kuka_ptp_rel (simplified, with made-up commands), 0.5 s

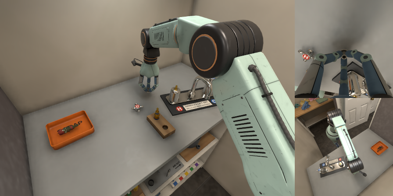R joints 13 37 62 3 70 84, 589 -141 49, 1 0 -100, -15 -99 0, 9, tips 0 -12 146, 11 7 146, -10 6 146. Torso joints 166. Base. Camera 122 237 490, 60 -48 -64, -59 -80 5

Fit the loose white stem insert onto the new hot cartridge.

PTP_REL {A1 6.22, A2 -10.86, A3 8.47, A4 1.34, A5 2.68, A6 -24.72}
GRIP(0.0)
